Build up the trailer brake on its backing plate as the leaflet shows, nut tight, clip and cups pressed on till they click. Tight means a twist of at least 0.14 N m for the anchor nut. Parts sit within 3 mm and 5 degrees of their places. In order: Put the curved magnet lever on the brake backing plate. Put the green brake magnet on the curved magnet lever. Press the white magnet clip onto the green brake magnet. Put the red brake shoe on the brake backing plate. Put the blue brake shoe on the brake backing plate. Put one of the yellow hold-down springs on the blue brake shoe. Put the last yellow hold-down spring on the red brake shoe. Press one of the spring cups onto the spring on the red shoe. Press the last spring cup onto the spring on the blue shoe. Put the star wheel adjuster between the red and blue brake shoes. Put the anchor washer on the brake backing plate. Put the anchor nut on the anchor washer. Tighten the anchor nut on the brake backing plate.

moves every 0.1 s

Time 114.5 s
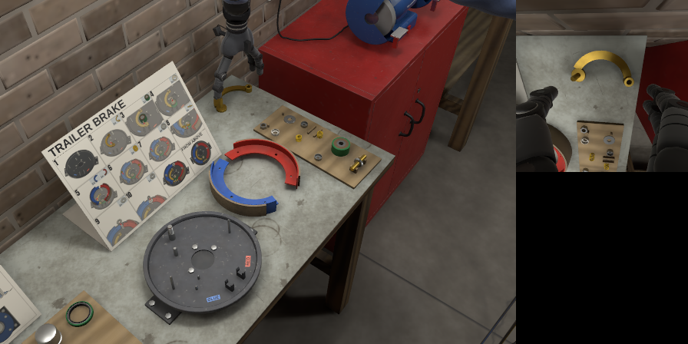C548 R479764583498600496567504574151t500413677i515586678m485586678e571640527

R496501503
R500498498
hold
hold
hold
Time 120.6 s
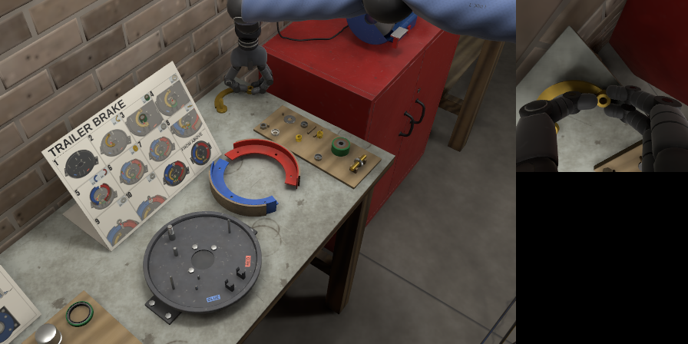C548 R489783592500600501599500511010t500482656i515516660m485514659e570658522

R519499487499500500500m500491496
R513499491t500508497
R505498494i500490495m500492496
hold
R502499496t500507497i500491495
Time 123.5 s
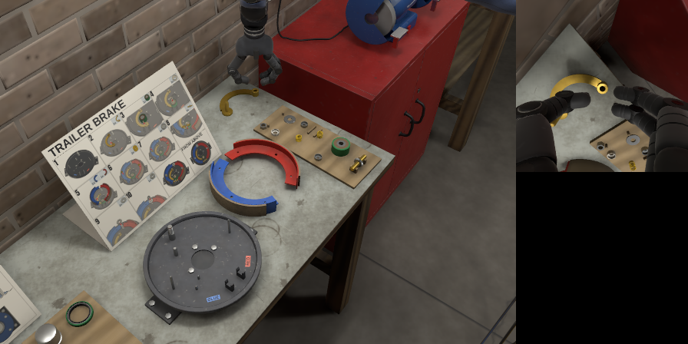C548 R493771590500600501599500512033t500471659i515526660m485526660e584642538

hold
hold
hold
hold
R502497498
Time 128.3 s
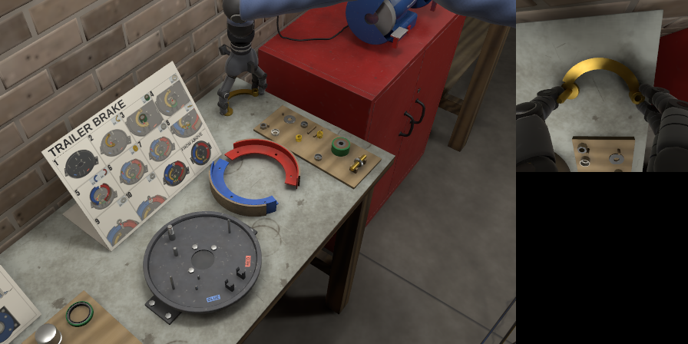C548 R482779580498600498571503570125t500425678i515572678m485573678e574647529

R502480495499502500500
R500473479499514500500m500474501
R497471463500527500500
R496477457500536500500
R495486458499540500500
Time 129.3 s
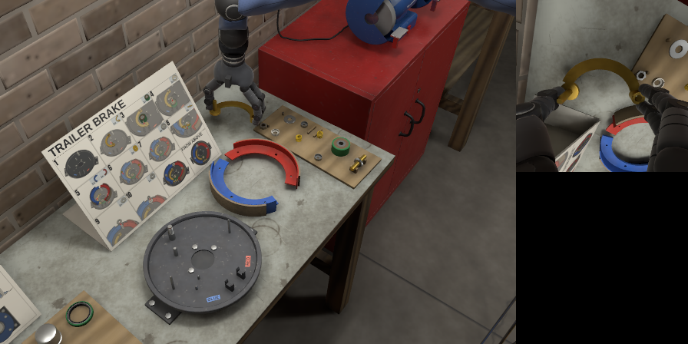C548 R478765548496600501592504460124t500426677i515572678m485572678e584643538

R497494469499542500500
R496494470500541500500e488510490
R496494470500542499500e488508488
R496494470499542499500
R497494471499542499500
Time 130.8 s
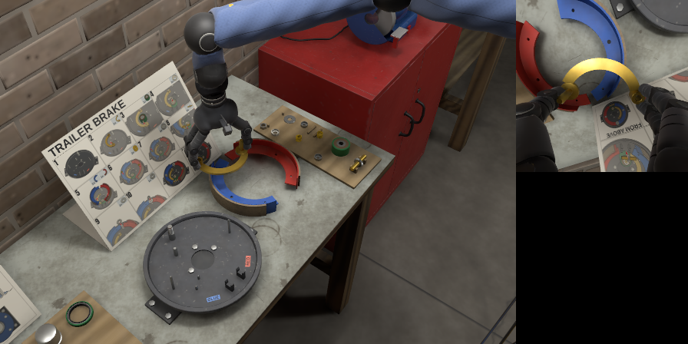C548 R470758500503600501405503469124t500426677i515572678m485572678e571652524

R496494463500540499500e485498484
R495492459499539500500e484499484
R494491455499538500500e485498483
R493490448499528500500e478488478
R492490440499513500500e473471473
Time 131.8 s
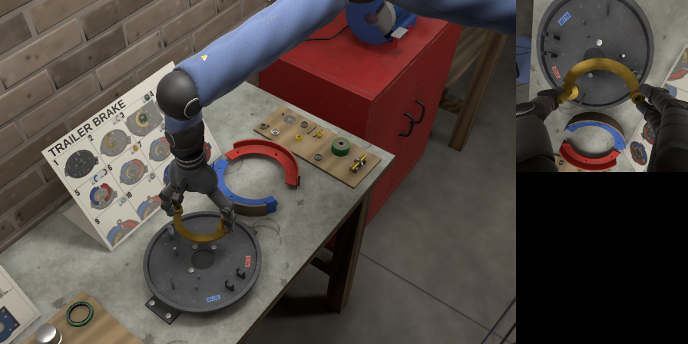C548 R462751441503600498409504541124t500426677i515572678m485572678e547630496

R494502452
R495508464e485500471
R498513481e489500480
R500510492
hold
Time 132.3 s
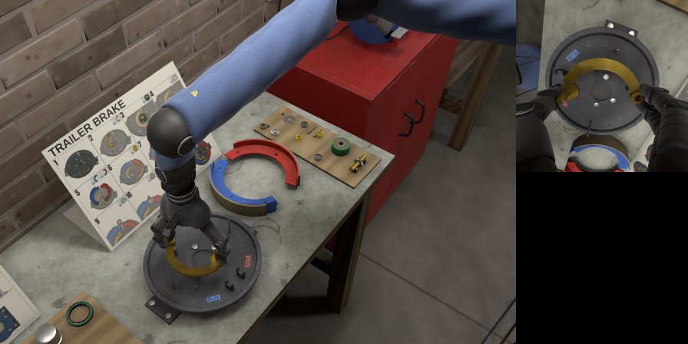C548 R459756425503600498409504541124t500426677i515572678m485573678e541632484

R502500499
hold
hold
R502501501500501500500
R504505504501501500500
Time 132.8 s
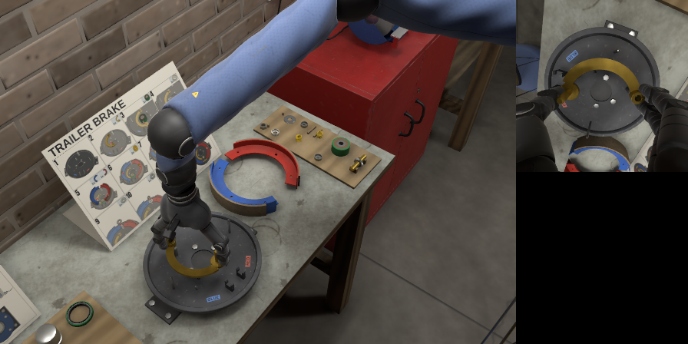C548 R459757425503600498409504541124t500426677i515572678m485572678e542633484

R504508504501501499500
R502509501501502499500
R501506499
hold
hold
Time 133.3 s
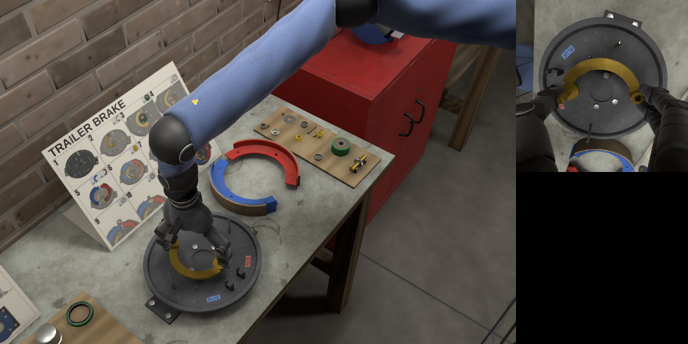C548 R460761427504600499410504543124t500426677i515572678m485572678e541635483

R501498499
R501499499
R500501499
R500502499
R501503498
R501503498
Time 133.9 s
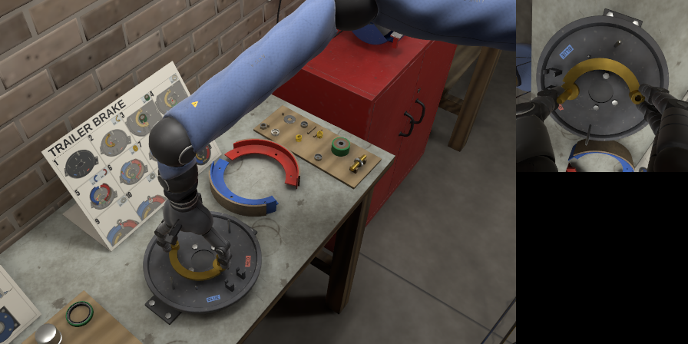C548 R460763427504600499410504543124t500426677i515572678m485573678e541637483

R501503499
R501503499
R501504499t500526502
R501504499
R501503499
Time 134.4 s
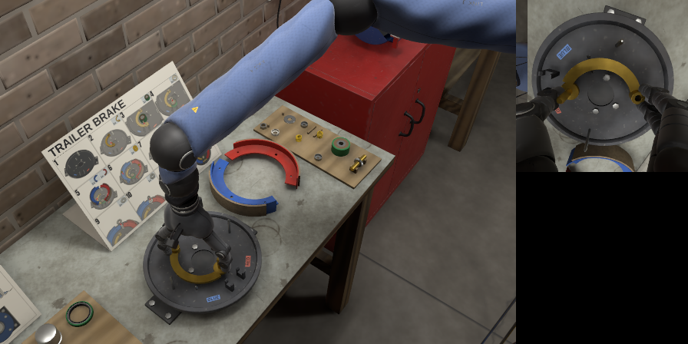C548 R460766427504600499410504543124t500425677i515572678m485572678e541639482

R501503499
R501503499
R501503499
R501502499
R501502499
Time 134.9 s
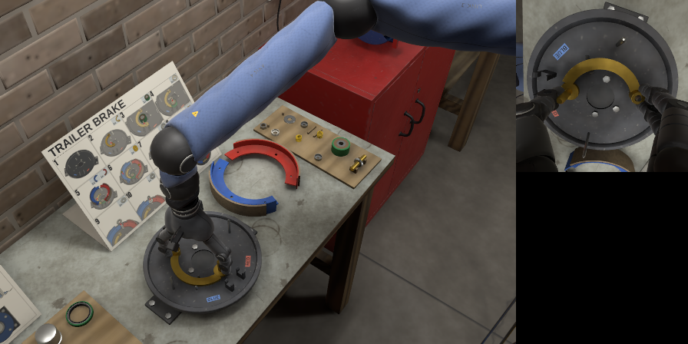C548 R460769427504600499410504543124t500425677i515572678m485572678e541640482

R501501499
R501501499
R501501499
R501502499
R501503499
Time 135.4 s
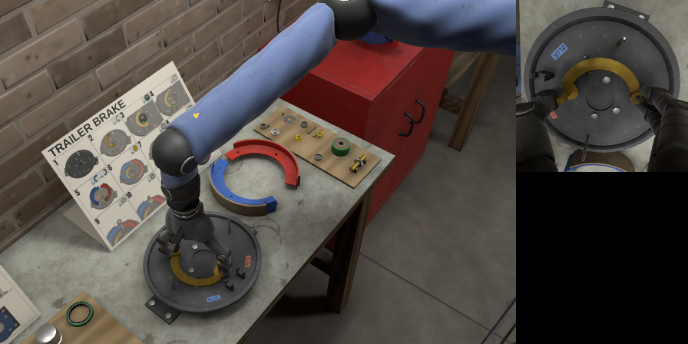C548 R460770427503600499410504543124t500425677i515572678m485572678e541641482

R501498499500500500500t500525502i500477501m500476501
hold
hold
hold
hold
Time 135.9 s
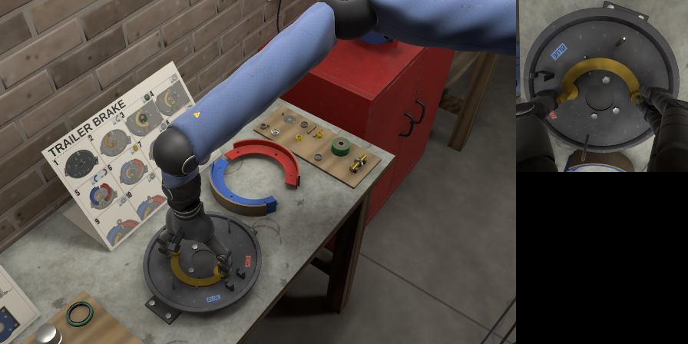C548 R460770427503600499410503543124t500425677i515571678m485572678e542641483

hold
R501499499t500519502i500483501m500482501
R501499499501500499500t500506501i500494501m500494501
Rt500499500i500501500m500501500
Rt500498500i500502500m500502500
Rt500497500i500503500m500503500
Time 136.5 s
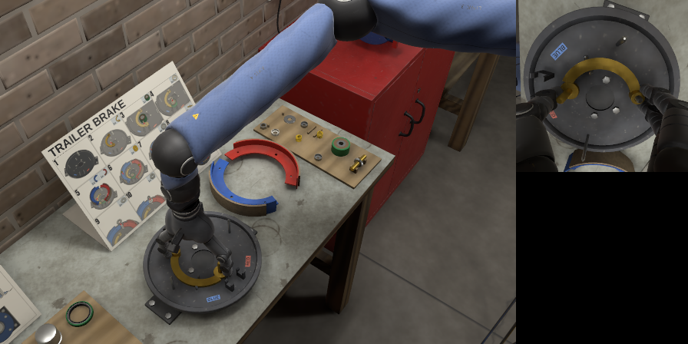C548 R460770427504600500410504543131t500422676i515575678m485575678e541641482

Rt500497500i500503500m500503500
Ri500503500m500503500
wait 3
Ri500501500
Rt500501500
Ri500501500
R501498499
R501496499
R501487498
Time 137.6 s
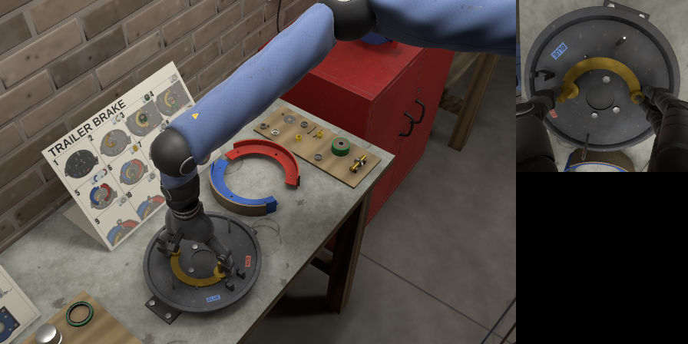C548 R460770427504600500410504543136t500420676i515578678m485578678e541641482

R501477498
R501473499
R501476500
R500485499
hold
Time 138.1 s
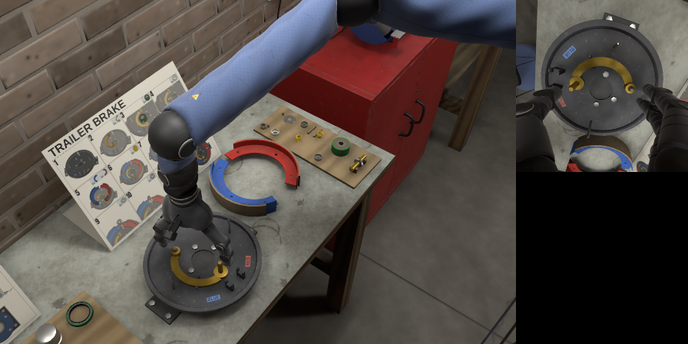C548 R460758427504600500410503543136t500420676i515578678m485578678e542635484

hold
R501499499
hold
hold
hold
R502499500
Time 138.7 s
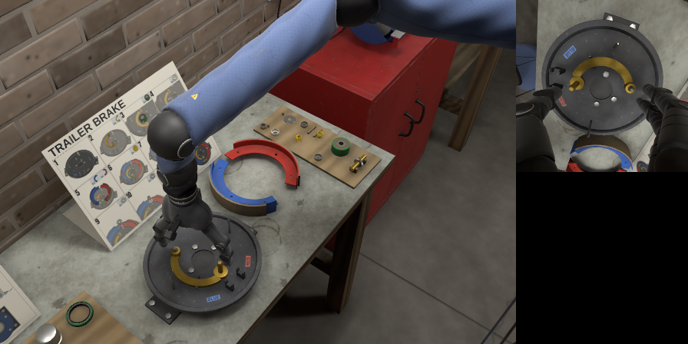C548 R460758427504600500410504543136t500420676i515578678m485578678e542635484

hold
hold
hold
R508489506t500509500i500491500m500491500e504492508
R518481517500499500500t500512500i500487500m500488500
R530484530500498500500t500511500i500487500m500488500
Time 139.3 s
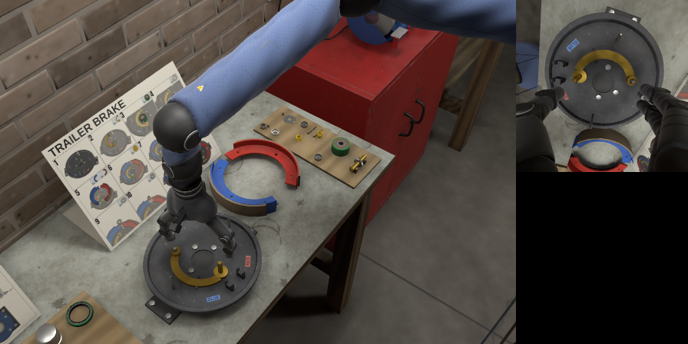C548 R464755431504600500409503542122t500427676i515571678m485571678e544631490

R541495541500497500500t500507500i500487500m500488500
R545501546499497500500t500504500i500487500m500488500
R544503545499497500500t500505500i500487500m500488500e533496549
R544504545500496500500t500507500i500487500m500488500e534493545
R544503544500495500500t500509500i500488495m500488497
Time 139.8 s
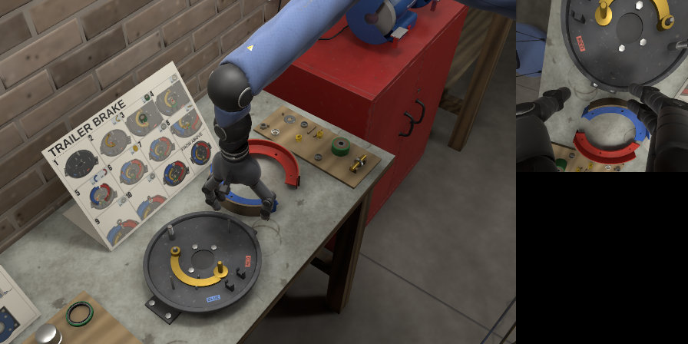C548 R487755456502600500407502536094t500437676i515552678m485554678e563628519

R544504544500495499500t500509500i500489491m500488492
R544504544500495500500t500509500i500493493m500495498
R543503545500495500500t500509500i500497496m500495494e543497538
R544503545500496500500t500512493e545496535
R544503544500496500500t500505498i500498499m500498499e548499534
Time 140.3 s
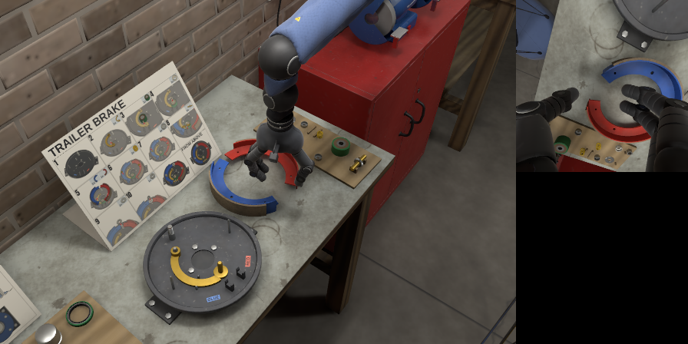C548 R509757479501600500404501528069t500449676i515540670m485542672e588627542

R544503545500495500500t500510500i500493498m500493497e550500532
R544502544501495500500t500503495i500501500m500500499e550500529
R545503545501496500500t500507498i500498500m500496499e553501527
R545505545500496500500t500512496i500494499m500494499e555504524
R543504545500496500500t500499497i500502500m500503500e555502521
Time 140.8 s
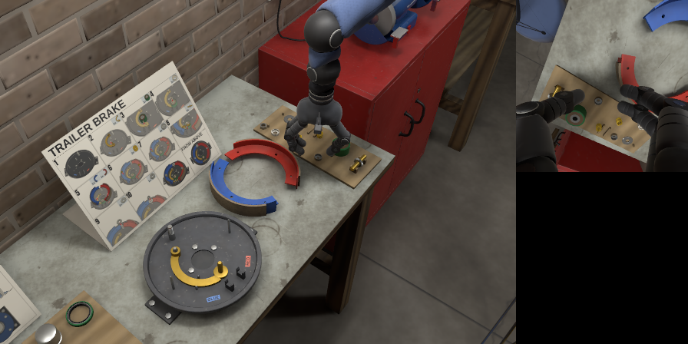C548 R534760505500600500402500519055t500460671i515538669m485537669e619627558

R542504544500497500500e552501517
R539506539500497499500i500506501
R530508530
R520511518501499500500
R509507508t500499500
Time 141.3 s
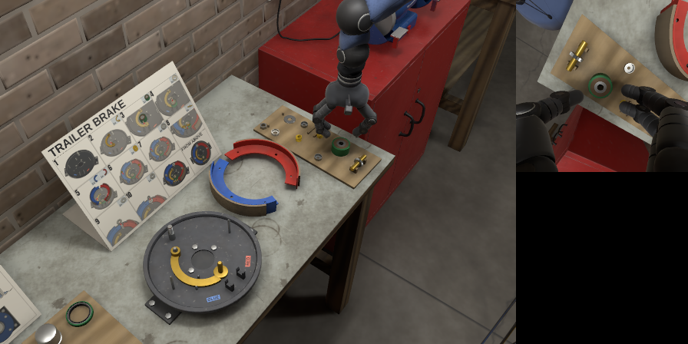C548 R554765526500600499401500514059t500459667i515540669m485540669e642629565

hold
hold
hold
R502507496
R502516493
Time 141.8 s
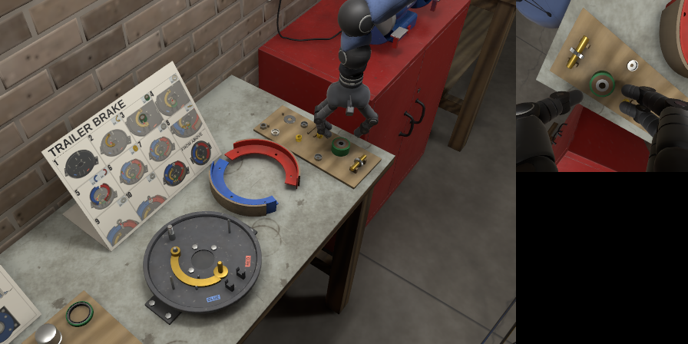C548 R555767527500600500401500514060t500458667i515540669m485541669e642630565

R501521493e491509498
R500521496500501500500e491507498
R501518497
R501514498
R502507499
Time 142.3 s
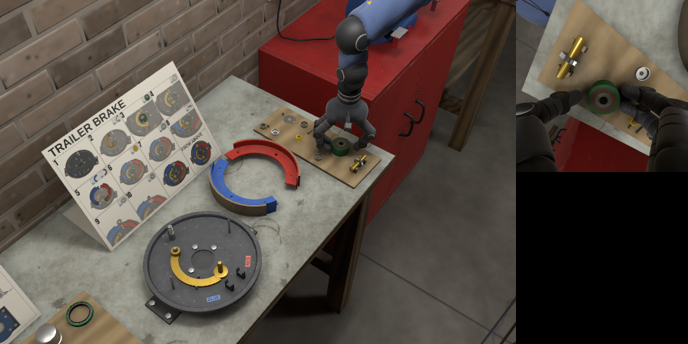C548 R555778525501600500401501514060t500458667i515540669m485541669e637634564

R502501499
hold
hold
hold
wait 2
R500499498
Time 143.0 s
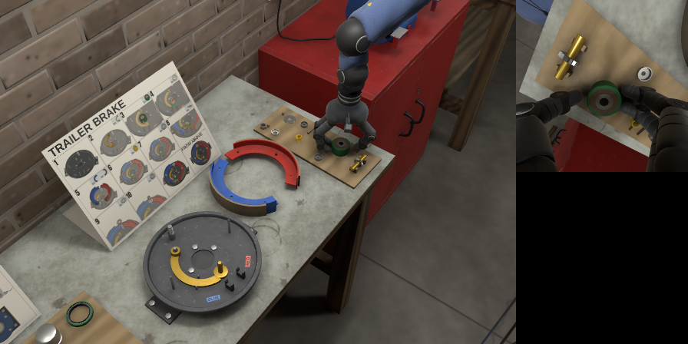C548 R555779525500600500401500514060t500458667i515540669m485541669e637634564

hold
R500498499
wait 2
Rt500505495i500492491m500491491
Rt500512491i500489491m500488491
Ri500490493
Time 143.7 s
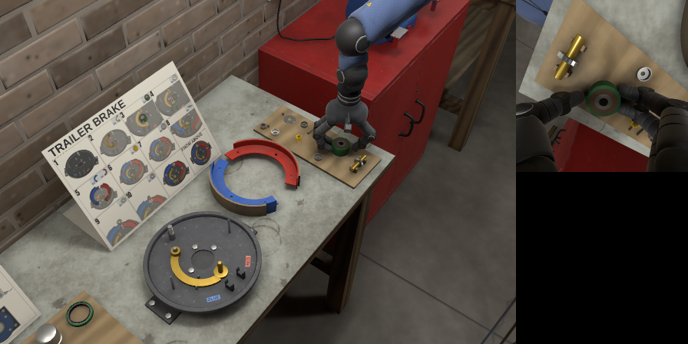C548 R555779525500600500401500514048t500463663i515533663m485533662e637634564

Ri500503501m500504501
Rt500503503i500499500m500499500
Rt500507503i500493498m500492498
Rt500512500i500486494m500485494
Rt500513498i500487495
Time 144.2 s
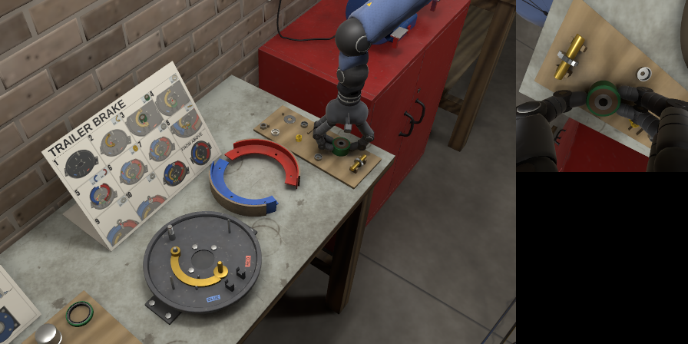C548 R555779525500600500401500514044t500467664i515532662m485533662e637634564

Rt500515492i500485493m500484493
Rt500520486i500482493m500481493
Rt500516488i500485495m500484495
Rt500514490i500487496m500486496
Rt500513493i500488497m500487497
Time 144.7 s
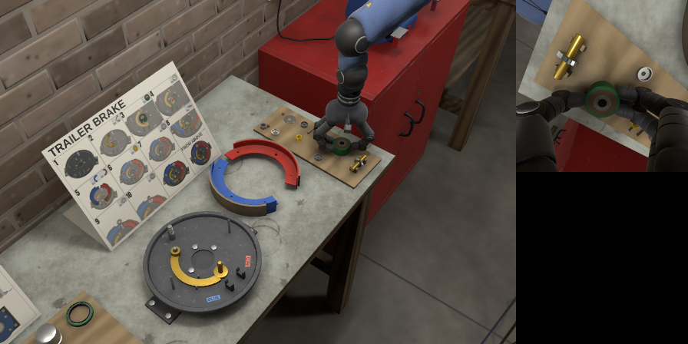C548 R555780525501600500401501514042t500466661i515530661m485530661e637634564

Rt500515493i500488496m500486496
Rt500519491i500484494m500483493
R500496498t500520490
hold
Rt500520491m500483493
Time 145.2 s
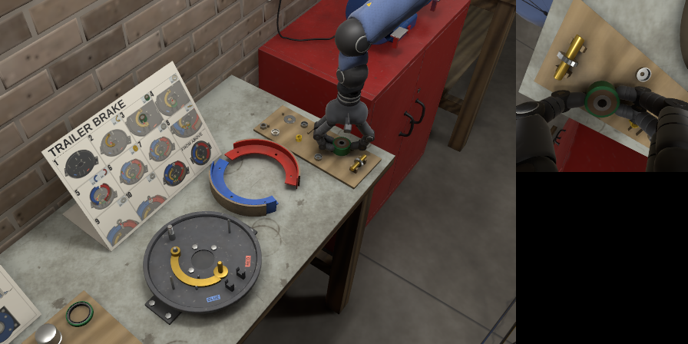C548 R555779525500600500401500514042t500466660i515529661m485530661e637634564

R501497499
Ri500484493
R500495498
R496485492500499500500
R489475483500498500500
R478474469501496500500e473491493
R468481456501493500500e456494487
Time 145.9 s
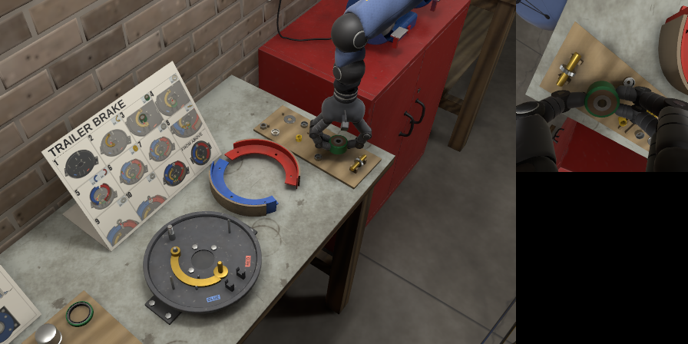C548 R550771518500600500401500511042t500466660i515529661m485530661e631631563

R462487450500491500500e447496482
R462491449500490499500e447500479
R463491450500490500500e448499477
R464491450500489500500e448499474
R465491451500488500500e450500472
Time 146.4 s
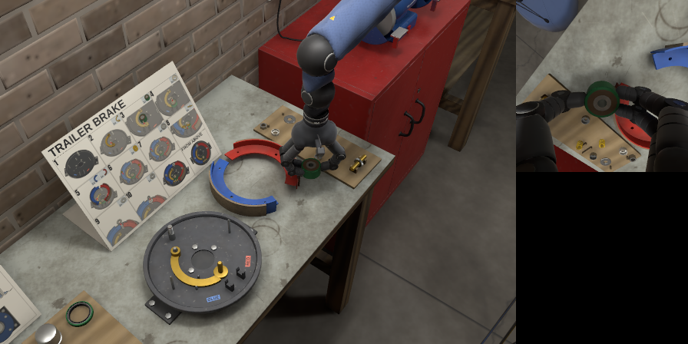C548 R528767491501600500400501492042t500466660i515529661m485530661e602630550

R463490449500487501500e452500470
R464491450500487501500m500482492e453499468
R463491450500487500500e454499465
R463490450500487501500
R464491450500487501500e459498463
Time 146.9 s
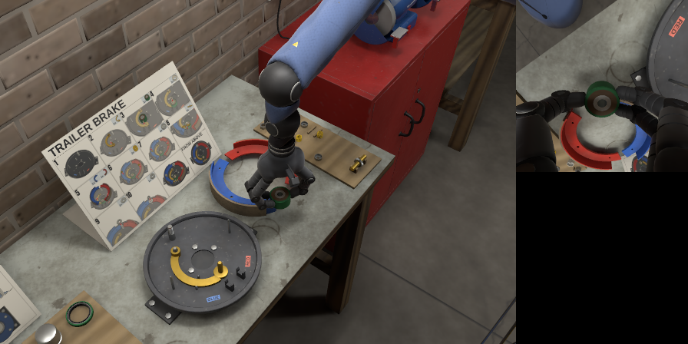C548 R507763463500600500406500467042t500466660i515529661m485530661e575629531

R464491451500487501500
R463491450500488501500
R464492450500489500500e463499456
R463491450500490501500
R465492452500492501500
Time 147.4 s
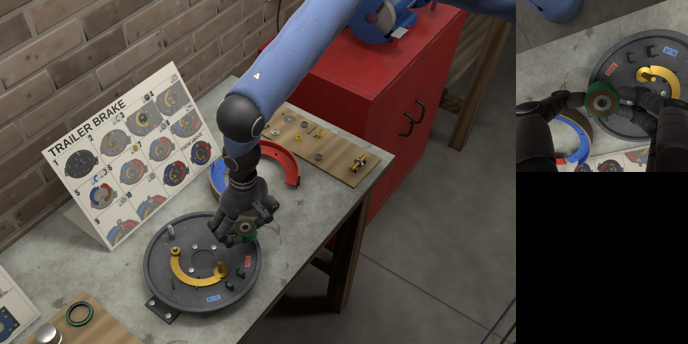C548 R486760436500600500415500447042t500466660i515529661m485530661e554627506

R468495455500493501500
R475501465500495501500
R485505478500497501500t500519492
R494503490e493500487
Re497496493
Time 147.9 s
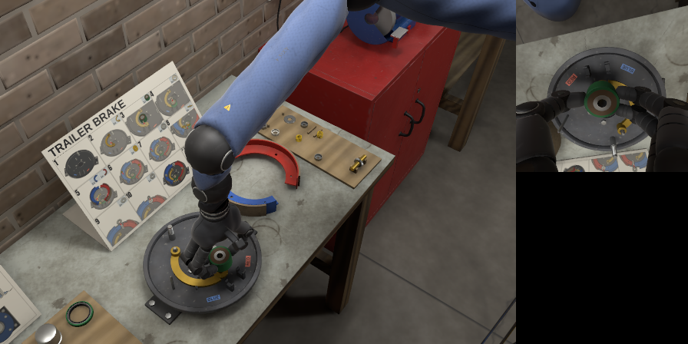C548 R474762420500600500420500440042t500466660i515529661m485530661e544629489

R501497499
hold
hold
hold
R501499499
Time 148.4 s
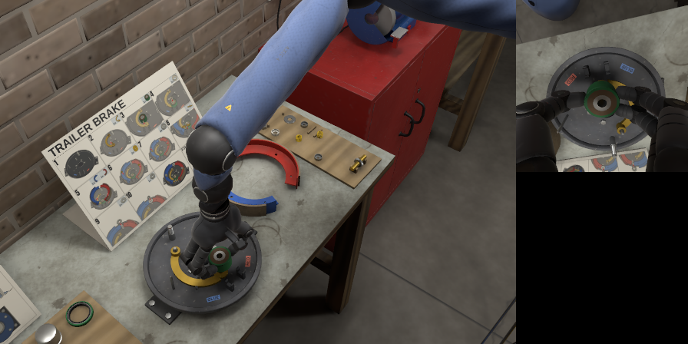C548 R474761420499600500420500440042t500466660i515529661m485530661e544629489

hold
hold
hold
R500499500
R498500501
R498501501
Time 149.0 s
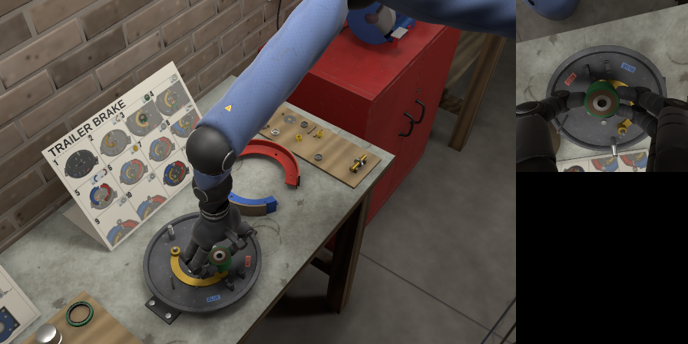C548 R474762421500600500420500440042t500466660i515529661m485530661e544629489

R500502499
R501503499
R501504499
R501503499
R501503499
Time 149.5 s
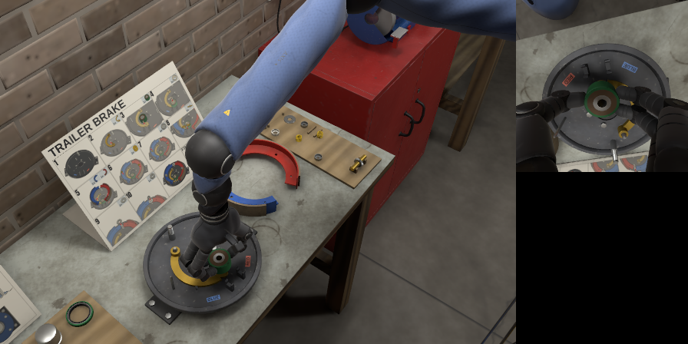C548 R473765421500600500420500440042t500466660i515529661m485530661e544631489

R500503499
R501504499
R501504499
R501503499t500519493i500484493m500482491
R500503499
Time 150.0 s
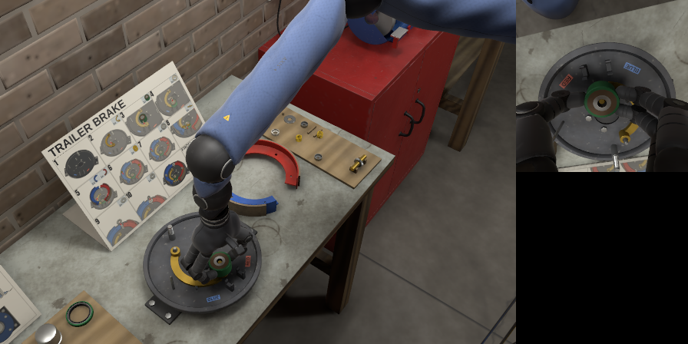C548 R473768421500600500420500440042t500465660i515529661m485530661e544633488

R500503499
R501502499
R501501499
R501501499
R501501499
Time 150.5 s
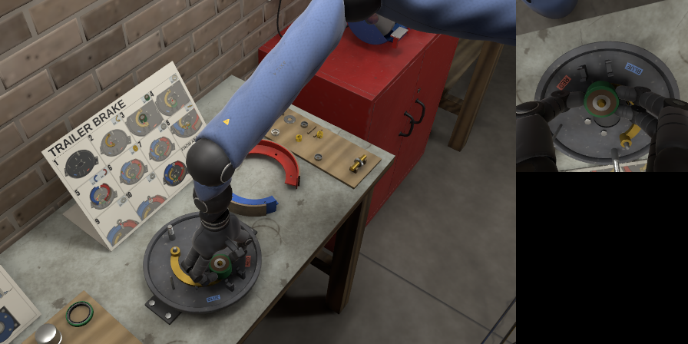C548 R473771421500600500420500440042t500465661i515529661m485529660e544635488

R501501499
R501501499
R501501499
R501498499
hold
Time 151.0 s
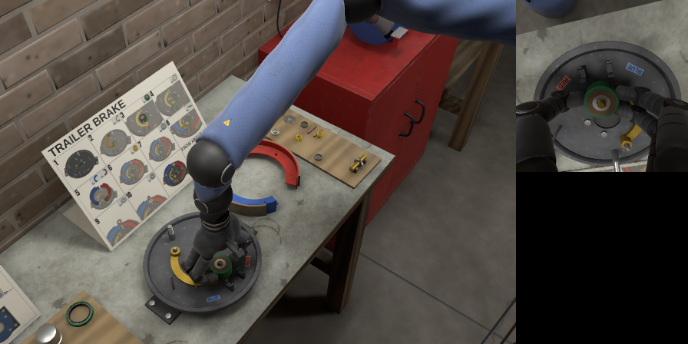C548 R473771421499600500420500440042t500465661i515529660m485529660e544636488

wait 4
R501499499t500518493i500486495m500484493
Rt500508497i500493498m500493497
Rt500500501i500500501m500500501
Rt500498503i500502500m500501500
Rt500498505i500503500m500503500
Rt500495507i500504499m500504499
Rt500496506i500509505m500508505
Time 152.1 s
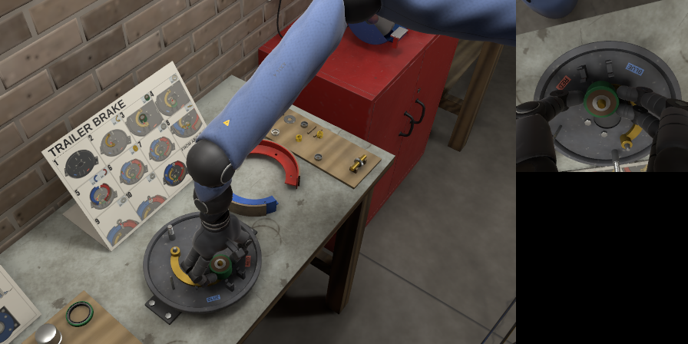C548 R473771421500600500420500440049t500461666i515532661m485532660e544636488

Rt500497502i500507505
Rt500499498i500504504m500504504
Rt500501495m500500501
Rt500502495
Rt500502497
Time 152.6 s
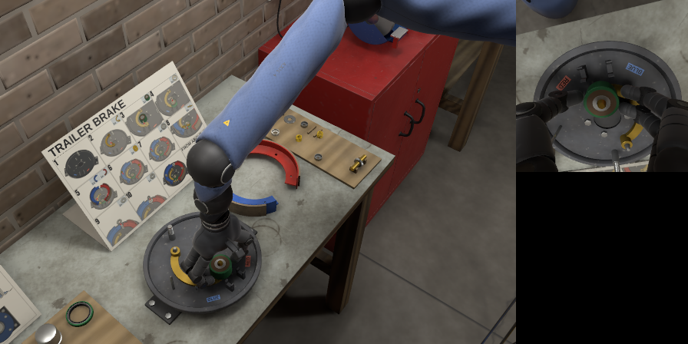C548 R473771421499600500420500440057t500459665i515538665m485538665e544636488

R500498499
hold
R501497498
R501492498
R501485499
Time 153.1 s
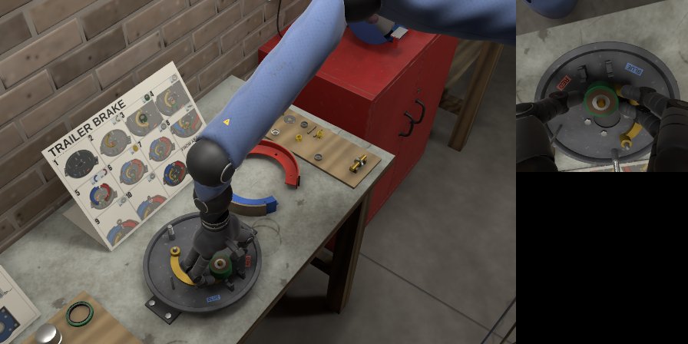C548 R473770421499600500420500440056t500460664i515538665m485538665e544635488

R501481499
R501480499
R500486499
hold
R501499498
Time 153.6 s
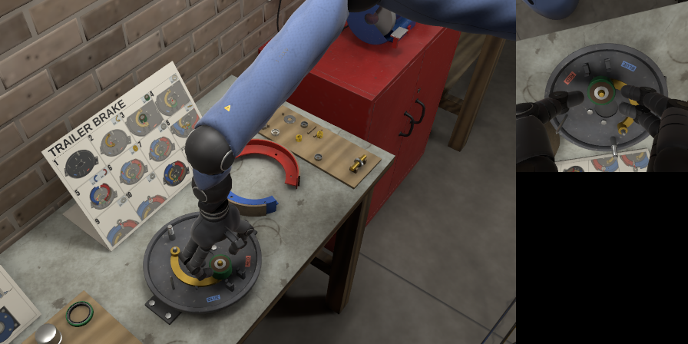C548 R473763421499600500420499440056t500460664i515538665m485538665e544631490

hold
R501498499t500501499i500498497m500498497
R502488501t500510495i500490495m500490495
R503474505500499500500t500505499i500498500m500498500
R507474522500491500500t500499501i500501499m500500499e509477518
